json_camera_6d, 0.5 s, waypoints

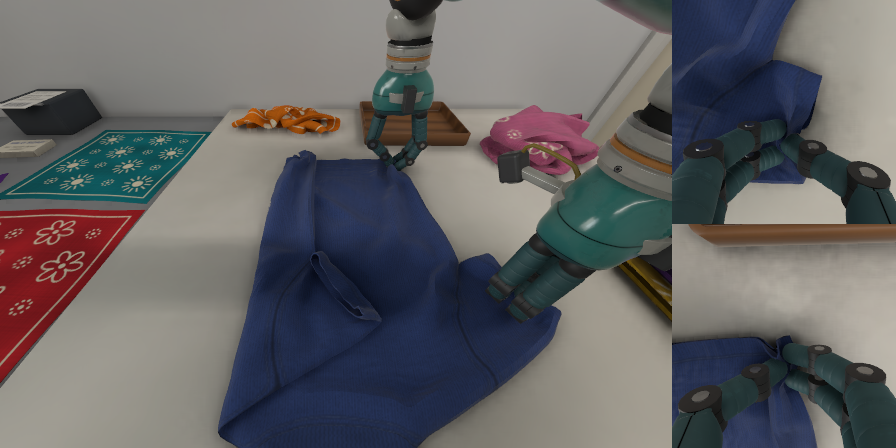R 106 -116 442, 4 70 71, 100 -4 -2, 0, tips 0 -6 142, 12 7 145, -12 8 145. L 191 74 252, -3 71 71, 87 -33 37, 0, tips 0 6 142, 12 -6 145, -12 -7 144. Base. Head 0 45. Camera 1047, 0 -71 -71
{"right": {"position": [0.106, -0.116, 0.442], "rotation": [-0.012, -0.709, 0.705, 0.999, -0.039, -0.022], "gripper": 0.000, "thumb": [0.000, -0.006, 0.142], "index": [0.012, 0.007, 0.145], "middle": [-0.012, 0.008, 0.145]}, "left": {"position": [0.191, 0.074, 0.252], "rotation": [-0.496, -0.623, 0.605, 0.868, -0.333, 0.369], "gripper": 0.000, "thumb": [0.000, 0.006, 0.142], "index": [0.012, -0.006, 0.145], "middle": [-0.012, -0.007, 0.144]}, "base": [0.000, 0.000, 0.000], "head": [0.001, 0.787]}

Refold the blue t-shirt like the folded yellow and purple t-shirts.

{"right": {"position": [0.103, -0.129, 0.430], "rotation": [-0.012, -0.709, 0.705, 0.999, -0.038, -0.022], "gripper": 0.001, "thumb": [0.000, 0.004, 0.139], "index": [0.012, -0.001, 0.141], "middle": [-0.012, -0.001, 0.142]}, "left": {"position": [0.186, 0.061, 0.236], "rotation": [-0.495, -0.623, 0.606, 0.868, -0.331, 0.369], "gripper": 0.000, "thumb": [0.000, -0.002, 0.138], "index": [0.012, 0.001, 0.141], "middle": [-0.012, 0.000, 0.142]}, "base": [0.000, 0.000, 0.000], "head": [0.001, 0.786]}
